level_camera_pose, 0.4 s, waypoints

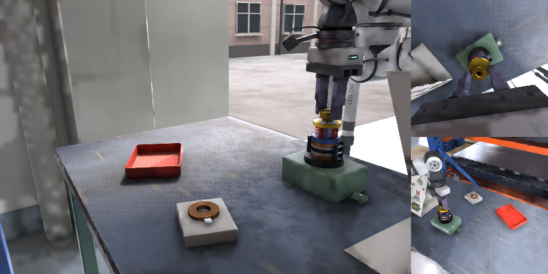R 240 149 617, 0 100 0, -23 0 97, 40. Base. Camera 311, -1 30 95, 100 3 0
R560537404500600500477500597040 B500500500

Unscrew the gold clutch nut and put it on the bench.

R560537404500600500488500599027
